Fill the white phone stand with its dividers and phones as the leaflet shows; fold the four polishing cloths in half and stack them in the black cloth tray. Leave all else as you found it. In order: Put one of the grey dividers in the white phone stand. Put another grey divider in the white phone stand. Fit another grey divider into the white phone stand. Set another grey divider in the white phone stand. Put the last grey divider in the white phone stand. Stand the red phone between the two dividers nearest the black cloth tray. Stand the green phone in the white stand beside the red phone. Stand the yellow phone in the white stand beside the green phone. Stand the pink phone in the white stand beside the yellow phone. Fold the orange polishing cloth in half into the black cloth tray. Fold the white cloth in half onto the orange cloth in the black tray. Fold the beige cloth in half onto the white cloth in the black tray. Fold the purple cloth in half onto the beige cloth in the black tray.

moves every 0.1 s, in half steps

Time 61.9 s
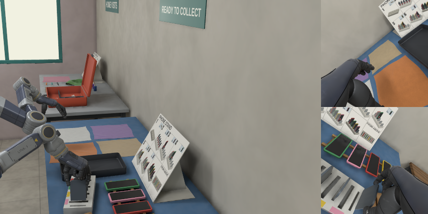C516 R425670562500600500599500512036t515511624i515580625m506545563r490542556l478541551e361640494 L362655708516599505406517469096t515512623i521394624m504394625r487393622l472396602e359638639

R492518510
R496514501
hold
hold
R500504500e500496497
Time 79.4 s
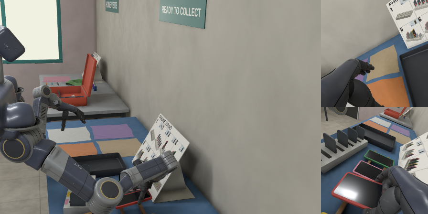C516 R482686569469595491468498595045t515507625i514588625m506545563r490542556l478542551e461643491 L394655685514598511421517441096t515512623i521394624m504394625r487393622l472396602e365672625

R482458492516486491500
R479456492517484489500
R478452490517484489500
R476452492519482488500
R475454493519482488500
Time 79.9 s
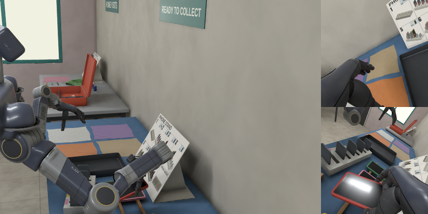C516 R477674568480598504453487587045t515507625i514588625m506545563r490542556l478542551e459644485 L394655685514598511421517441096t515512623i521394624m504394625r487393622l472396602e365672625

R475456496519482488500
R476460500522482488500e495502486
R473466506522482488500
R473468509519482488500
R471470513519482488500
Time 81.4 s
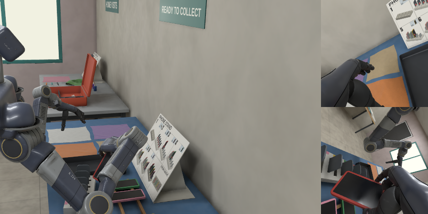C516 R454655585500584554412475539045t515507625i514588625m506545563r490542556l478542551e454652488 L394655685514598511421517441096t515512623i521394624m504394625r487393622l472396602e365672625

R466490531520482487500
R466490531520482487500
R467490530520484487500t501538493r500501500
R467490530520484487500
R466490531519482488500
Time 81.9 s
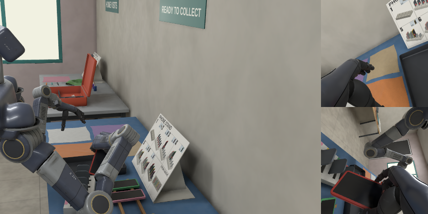C516 R445653595500572569404481520045t514507625i514588625m506545563r490543556l478542551e453654493 L394655685514598511421517441096t515512623i521394624m504394625r487393622l472396602e365672625

R466492531519482488500
R467492530520482487500
R467490530520482487500e502498520
R466490531520482487500
R465492532520484487500
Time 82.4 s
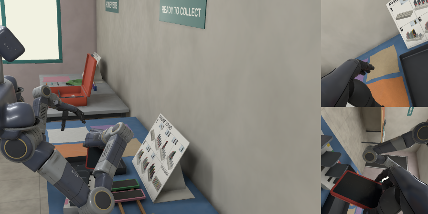C516 R436650604495558581400492500045t514507625i514588625m506545563r490543556l478542551e453655500 L394655685514598511421517441096t515512623i521394624m504394625r487393622l472396602e365672625

R459496532519484488500
R452500530516486491500
R448506526510490493500
R452508519506496497500
R460510512
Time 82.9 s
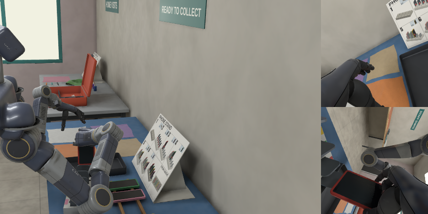C516 R423650613490549587401500489044t514507625i514588625m506545563r490543556l478542551e451657506 L394655685514598511421517441096t515512623i521394624m504394625r487393622l472396602e365672625

R470508506e497504503
R477506502
R487502501
R494500500
hold
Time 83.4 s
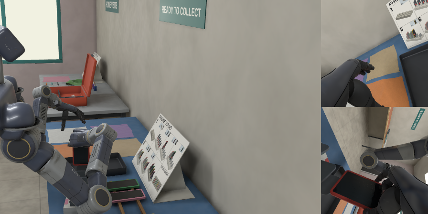C516 R418652614490548587401500489044t514507625i514588625m506545563r490543556l478542551e450658507 L394655685514598511421517441096t515512623i521394624m504394625r487393622l472396602e365672625

hold
hold
hold
R499498496
hold
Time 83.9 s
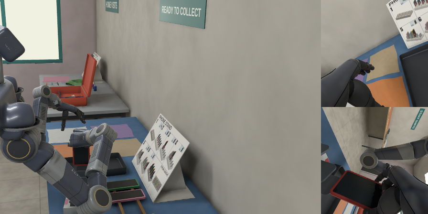C516 R418652614490549587401500489044t514507625i514588625m506545563r490543556l478542551e450658507 L394655685514598511421517441096t515512623i521394624m504394625r487393622l472396602e365672625

R500500497
hold
hold
R500502497504500499500
R499508496507500499500
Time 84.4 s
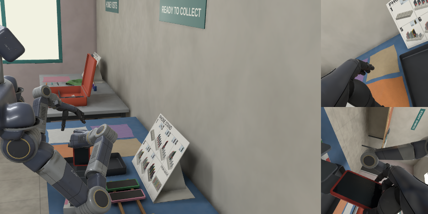C516 R419653614491547588401500489044t514507625i514588625m506545563r490543556l478542551e449659507 L394655685514598511421517441096t515512623i521394624m504394625r487393622l472396602e365672625

R499514496510500502500
R500518497511500503500
R502524496513502502500
R502530496513502502500
R500534497508500500500
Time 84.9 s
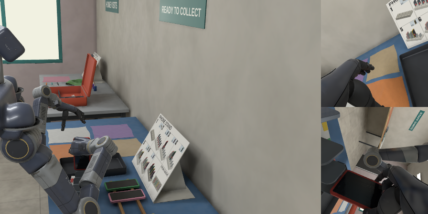C516 R419659614490537592400499490044t514507625i514588625m506545563r490543556l478542551e441666502 L394655685514598511421517441096t515512623i521394624m504394625r487393622l472396602e365672625

R497536497506500500500
R497534497
R500528497
R500522497
R499520499
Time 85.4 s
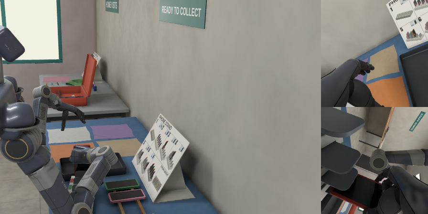C516 R419668614490535593400499490044t514507625i514588625m506545563r490543556l478542551e435669500 L394655685514598511421517441096t515512623i521394624m504394625r487393622l472396602e365672625

R499514499t503538493e499500496
R497510497
hold
hold
hold
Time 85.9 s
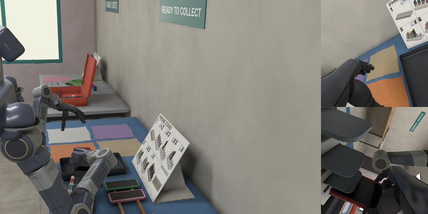C516 R419670613490536593400499490045t515507625i514588625m506545563r490543556l478542551e434670500 L394655685514598511421517441096t515512623i521394624m504394625r487393622l472396602e365672625

R499504499501500499500
R499508499503500500500
R499510499503500500500
R500512497
R499512496
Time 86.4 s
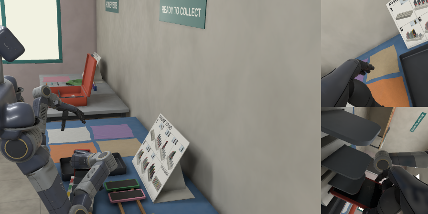C516 R419672613491534594400499490045t515507625i514588625m506545563r490543556l478542551e433671499 L394655685514598511421517441096t515512623i521394624m504394625r487393622l472396602e365672625

R497512497
R499512499
R499510499
hold
hold
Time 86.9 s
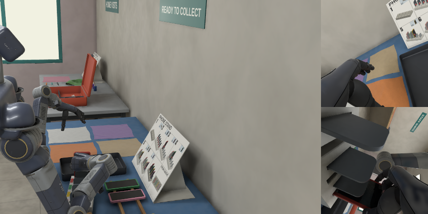C516 R419675613490534594400499490045t515507625i514588625m506545563r490543556l478542551e431671499 L394655685514598511421517441096t515512623i521394624m504394625r487393622l472396602e365672625

hold
hold
R499504499
R499510499
R497512497
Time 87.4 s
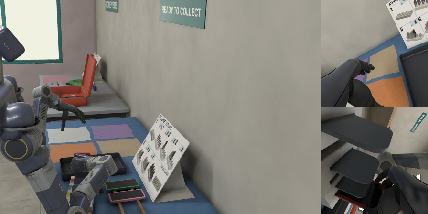C516 R419677613490534594400499490045t515507625i514588625m506545563r490543556l478542551e431672499 L394655685514598511421517441096t515512623i521394624m504394625r487393622l472396602e365672625

R497512497
R499512499
R499510499
Rt501538493i504462493
hold
hold
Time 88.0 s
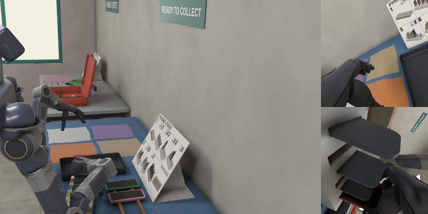C516 R419679613491534594400499490045t514507625i514588625m506545563r490543556l478542551e430672499 L394655685514598511421517441096t515512623i521394624m504394625r487393622l472396602e365672625

R497502500t500519498i502480499
Rt501500500i499500500
R499500499t501499500i500502500
Rt500498500i500503500
Rt500498500i500503500
Rt501492500i501507500m500499503r500499502l500499501
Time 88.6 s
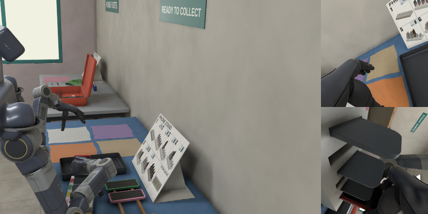C516 R419679614490534594400499490051t514502624i514592625m506545563r490543556l478542551e430672499 L394655685514598511421517441096t515512623i521394624m504394625r487393622l472396602e365672625

Rt501494500i501505500m500499507r500500504l501497503
Rm500498507r500499503l500499504
Rm500500506r500498506l500499503
Rm500500505l501499506
Rr500501503
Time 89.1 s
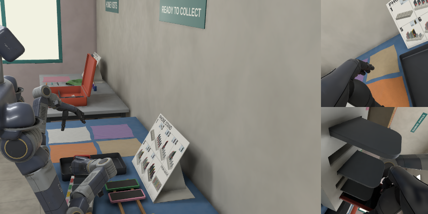C516 R419679614490534594400499490057t515497624i515596625m506543573r490540563l479539557e430672499 L394655685514598511421517441096t515512623i521394624m504394625r487393622l472396602e365672625

Rr500500502
Rr500500502
hold
hold
R499492493
R499482490
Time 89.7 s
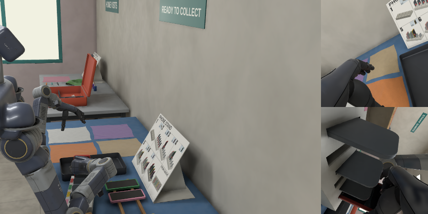C516 R419678613491534594400499490057t515497624i515596625m506543574r490541565l479539559e429672499 L394655685514598511421517441096t515512623i521394624m504394625r487393622l472396602e365672625

R499476487
R501470483
R501464477e506496486
R503458473
R504452469499502501500
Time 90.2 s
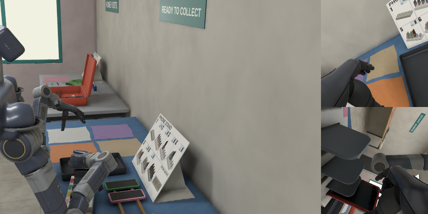C516 R420668607491534593400499490057t515497624i515596625m506543574r490541565l479539559e430672496 L394655685514598511421517441096t515512623i521394624m504394625r487393622l472396602e365672625

R510448469494504505500
R515458478487510509500
R520472492481514512500
R524484500478516515500
R525490504478518515500
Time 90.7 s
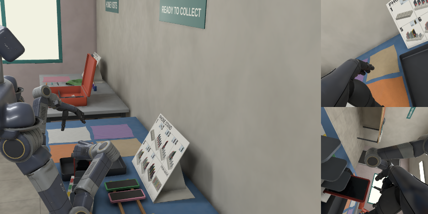C516 R426661604497548588401488503057t515497624i515596625m506543574r490541565l479539559e435669495 L394655685514598511421517441096t515512623i521394624m504394625r487393622l472396602e365672625

R525496507478518515500
R524496508477518516500
R524498508477518516500e534478507
R524498508478518515500
R524498508478518515500
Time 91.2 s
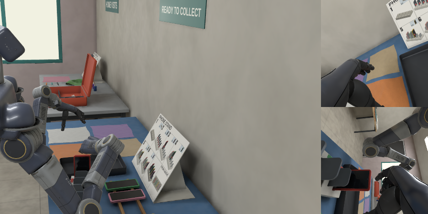C516 R433661606503566575406477524057t515497624i515596625m506543574r490541565l479539559e443664497 L394655685514598511421517441096t515512623i521394624m504394625r487393622l472396602e365672625

R525496510477518516500
R524496508477518516500
R524498508478518515500
R525498510478518515500
R525498510475516514500
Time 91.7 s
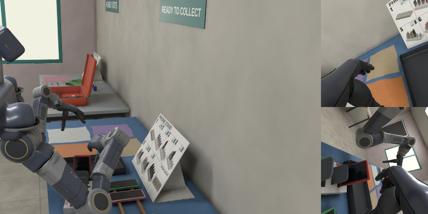C516 R439661608503580559414471543057t515497624i515596625m506543574r490541565l479539559e451658501 L394655685514598511421517441096t515512623i521394624m504394625r487393622l472396602e365672625

R527498508475518514500
R527498508478518515500
R525498510478518515500
R525500510478518515500
R527504508478518515500
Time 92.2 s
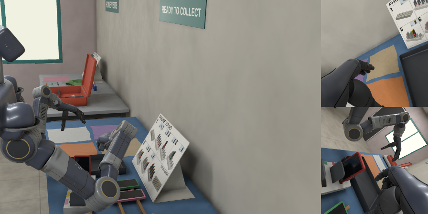C516 R447661611498593538429472565057t515497624i515596625m506543574r490541565l479539559e457650507 L394655685514598511421517441096t515512623i521394624m504394625r487393622l472396602e365672625

R527506508477516516500e520470519
R528506510477516516500
R528510510477518513500
R527514508477518513500
R528518510478518515500
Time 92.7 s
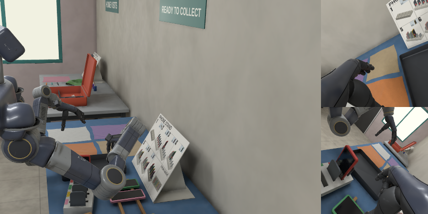C516 R455665613488598517444479581057t515497624i515596625m506543574r490541565l479539559e461643513 L394655685514598511421517441096t515512623i521394624m504394625r487393622l472396602e365672625

R528524510478518515500
R529532508478518515500
R531544510478518515500
R531554513477518513500
R529560511477516513500
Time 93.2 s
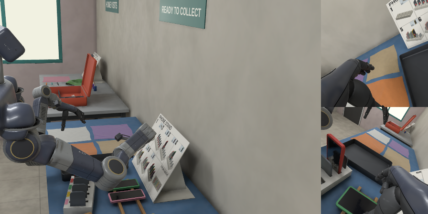C516 R463677616475597498461492592057t515497624i515596625m506543574r490541565l479539559e461639522 L394655685514598511421517441096t515512623i521394624m504394625r487393622l472396602e365672625

R527564508481514512500
R522562507484512509500e488488535
R517556504490510507500
R510548502494506503500
R503544500
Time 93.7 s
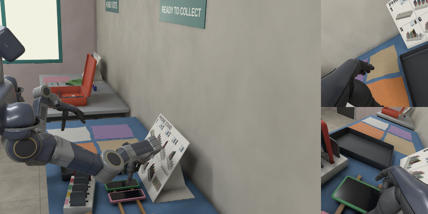C516 R467692617467594489470500595057t515497624i515596625m506543574r490541565l479539559e457638532 L394655685514598511421517441096t515512623i521394624m504394625r487393622l472396602e365672625

R499534499
R500528497
R500520497
R499514499
hold
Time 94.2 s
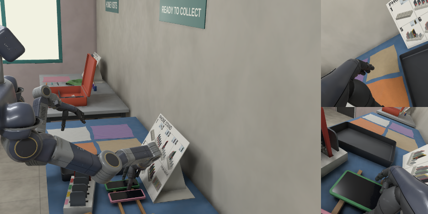C516 R468699617468594490470500595057t515497624i515596625m506543574r490541565l479539559e455639534 L394655685514598511421517441096t515512623i521394624m504394625r487393622l472396602e365672625

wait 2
Rt500505500i500495500
hold
Rt500505500i500495500
Rt500505500i500495500
Rt500505500i500495500
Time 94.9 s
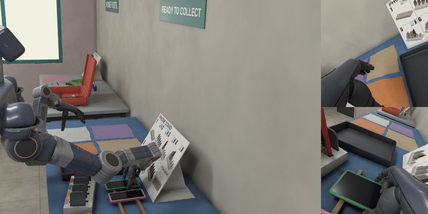C516 R468699617468594490470500595048t515503624i515590625m506543574r490541565l479539559e455639534 L394655685514598511421517441096t515512623i521394624m504394625r487393622l472396602e365672625

Rt500501500i500495500
Rt501513500i501488500m500500499r500500499l500501499
Rt501527498i502474498m500500497r500500497l500500498
Rt502539494i503464494l501500497
Rm500500497r500500497l501500497
Rt503539493i504463493m500500497r500500497
Rm500500497l500500498
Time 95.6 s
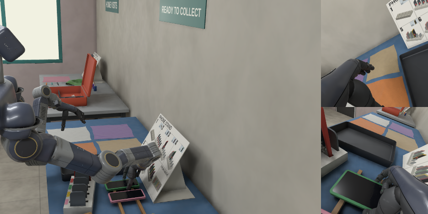C516 R468699617468594490470500595044t515506624i515587625m506543570r490541561l479539556e455639534 L394655685514598511421517441096t515512623i521394624m504394625r487393622l472396602e365672625

Rm500500497r500500497l500500498
hold
Ri502462492m500500497r500501497l500501498
R499496499
R499490499m500500497r500501498l500501498
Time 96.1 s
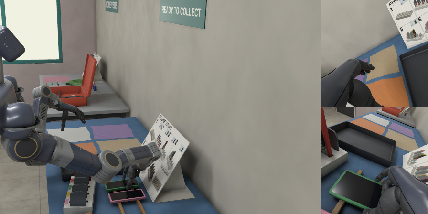C516 R468698617468594489470500595044t515506624i516587625m506544565r490541557l479540553e455639534 L394655685514598511421517441096t515512623i521394624m504394625r487393622l472396602e365672625

R499480499
R500474497
R497464497t504538493m500501499r499501499l500501499
R497456497503498500500
R495452494506496497500
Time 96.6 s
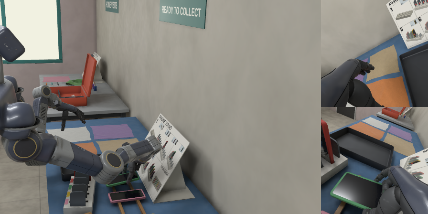C516 R468690617468594491469499595045t515506624i516587625m506544563r490542556l478541551e457638532 L394655685514598511421517441096t515512623i521394624m504394625r487393622l472396602e365672625

R491450490510492493500e516498467
R487450482516488491500e518502457
R485450481517486489500
R482452481519484488500
R482452481520484487500
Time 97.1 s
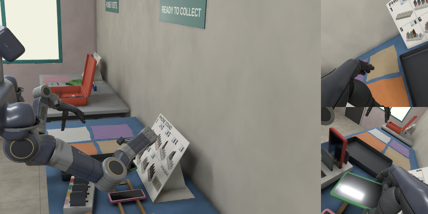C516 R464677613479598503457488589045t515506624i516587625m506545563r489542556l478541551e461640521 L394655685514598511421517441096t515512623i521394624m504394625r487393622l472396602e365672625

R482454481523484487500
R482458481522484488500
R482464481520482487500
R481466482520482487500
R480470483520484487500
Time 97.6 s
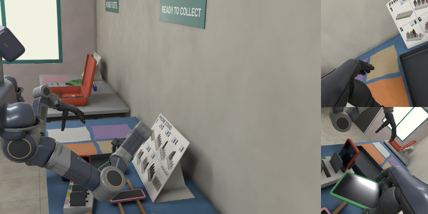C516 R460666609490597521441478578045t515506624i516587625m506545563r489542556l478541551e461644512 L394655685514598511421517441096t515512623i521394624m504394625r487393622l472396602e365672625

R478474482520484487500
R478476482522484485500
R480478483523482487500
R478480485522482488500e493512477
R478482485520484487500t504538493r500501500
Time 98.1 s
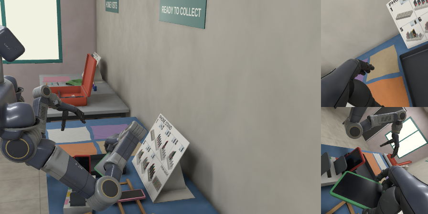C516 R455660606498592540427472562045t516506624i516587625m506545563r489542556l478541551e458648505 L394655685514598511421517441096t515512623i521394624m504394625r487393622l472396602e365672625

R478484485520484487500
R477486483520484487500
R477486483520484487500
R478488485520482487500
R477488486522482485500
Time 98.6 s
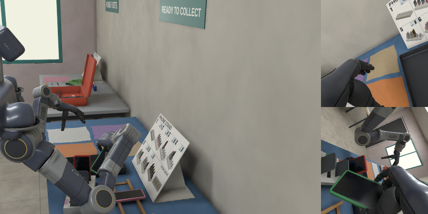C516 R450657603502583556416472545045t517506625i516587625m506545563r490543556l478541551e454654500 L394655685514598511421517441096t515512623i521394624m504394625r487393622l472396602e365672625

R478488485522484485500
R478490485520484487500
R478492488520484487500
R478492488522484488500
R478490485520482487500
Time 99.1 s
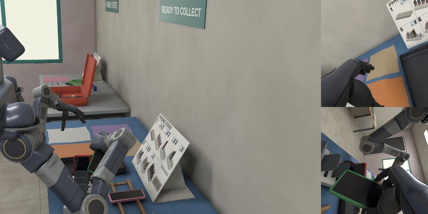C516 R443654600502568573406477524045t517506625i516587625m506545563r490543556l478541551e448659496 L394655685514598511421517441096t515512623i521394624m504394625r487393622l472396602e365672625

R478490485520482487500
R478492488520484487500
R478494488522484485500e485512489
R477492486522482485500
R475492488520484487500
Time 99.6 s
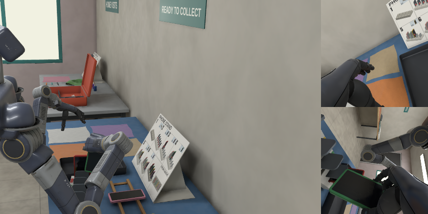C516 R437651597497551586401487505045t518506625i516587625m506545563r490543556l478541551e444663494 L394655685514598511421517441096t515512623i521394624m504394625r487393622l472396602e365672625

R474494489520484487500
R471496492520484487500t500538493
R469496493519486488500
R465500497516488491500
R459506502510490493500
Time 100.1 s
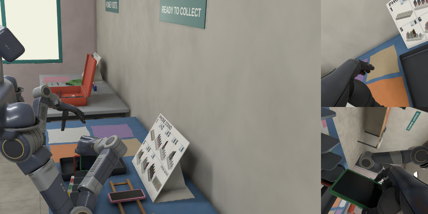C516 R429650596491537593400498491045t517506624i516587625m506545563r490543556l478541551e438667493 L394655685514598511421517441096t515512623i521394624m504394625r487393622l472396602e365672625

R457508507506494495500
R464508508
R471508507
R478506506
R484502504
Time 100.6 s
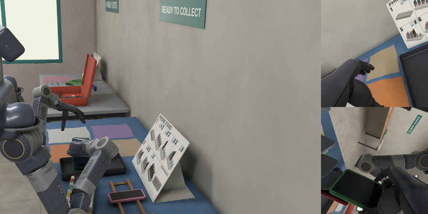C516 R421652599490535593401500489045t517506624i516587625m506545563r490543556l478541551e433670495 L394655685514598511421517441096t515512623i521394624m504394625r487393622l472396602e365672625

hold
hold
hold
R499508499503500500500
R499516499
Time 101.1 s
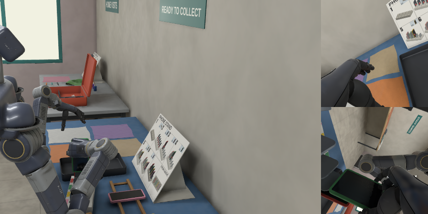C516 R420654599490534593401500489045t517506624i516587625m506545563r490543556l478541551e432671495 L394655685514598511421517441096t515512623i521394624m504394625r487393622l472396602e365672625

R499522499504500502500
R500528497506500500500e479510492
R499534499e479508492
R499536499
R499534499
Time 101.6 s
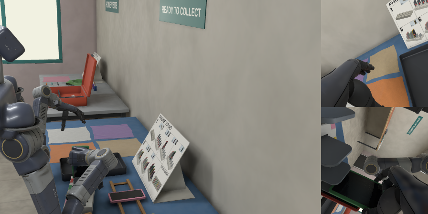C516 R421661599490532594401500489045t517506624i516587625m506545563r490543556l478541551e425674493 L394655685514598511421517441096t515512623i521394624m504394625r487393622l472396602e365672625

R499532499
R499528499
R499522499
R499516499
R500510497
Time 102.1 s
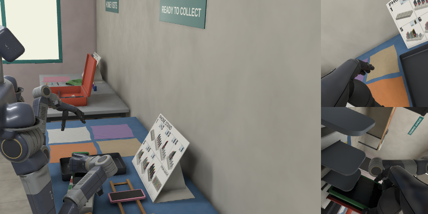C516 R421669599490532594401500489045t517506624i516587625m506545563r490543556l478541551e421675493 L394655685514598511421517441096t515512623i521394624m504394625r487393622l472396602e365672625

R500504497
hold
hold
R497504497501500501500
R497508497
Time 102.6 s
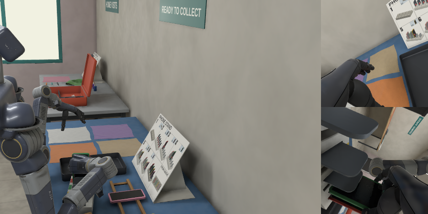C516 R421670599490531594401499489045t517506624i516587625m506545563r490543556l478541551e420676493 L394655685514598511421517441096t515512623i521394624m504394625r487393622l472396602e365672625

R497510497
R497512497
R499512499
R499510499
R499510499
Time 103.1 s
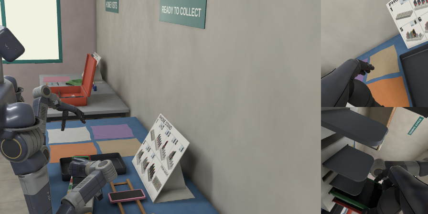C516 R420673599489531594401499489045t517506624i516587625m506545563r490543556l478541551e417676493 L394655685514598511421517441096t515512623i521394624m504394625r487393622l472396602e365672625

R499510499
hold
hold
hold
R499504499
R499510499
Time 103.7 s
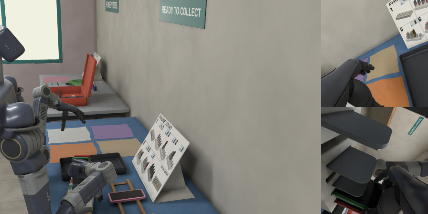C516 R420675599490531594401499489045t517506624i516587625m506545563r490543556l478541551e416677493 L394655685514598511421517441096t515512623i521394624m504394625r487393622l472396602e365672625

R499514499
R499514499
R497512497
R497510497
R499506499
